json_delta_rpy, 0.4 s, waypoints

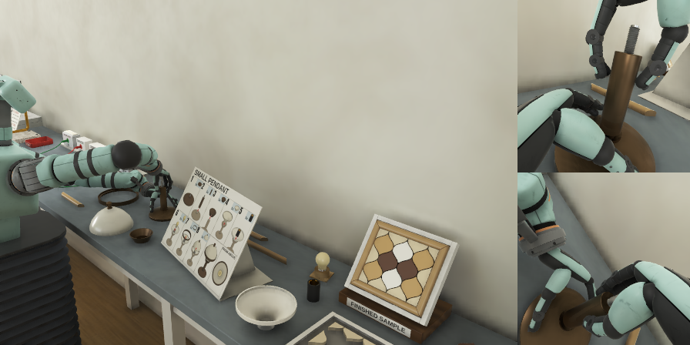R 539 -211 105, 0 0 -100, 95 30 1, 29, tips 13 18 104, 18 60 105, 3 60 105. L 538 -211 27, -38 -76 -53, -86 50 -11, 81, tips 16 8 102, 18 -89 104, 3 -89 105. Base. Camera -414 -1763 845, 65 68 -35, 72 -69 0

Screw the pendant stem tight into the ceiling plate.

{"right": {"position": {"x": -0.8, "y": -0.2, "z": -0.2}, "rotation": {"roll": -0.3, "pitch": 0.4, "yaw": 0.0}, "grip": 0.09, "thumb": {"thumb_x": 0.0, "thumb_y": 9.0, "thumb_z": -0.9}, "index": {"index_x": 0.0, "index_y": -8.2, "index_z": -0.9}, "middle": {"middle_x": 0.0, "middle_y": -5.4, "middle_z": -0.9}}, "left": {"position": {"x": -0.7, "y": -0.1, "z": -5.5}, "rotation": {"roll": 0.6, "pitch": 0.6, "yaw": 0.0}, "grip": 0.87, "thumb": {"thumb_x": -5.6, "thumb_y": -2.7, "thumb_z": 0.0}, "index": {"index_x": -0.1, "index_y": -0.1, "index_z": 0.3}, "middle": {"middle_x": -4.2, "middle_y": 9.9, "middle_z": 1.1}}, "base": {"forward": 0.0, "left": -0.1, "turn_left": 0.0}}
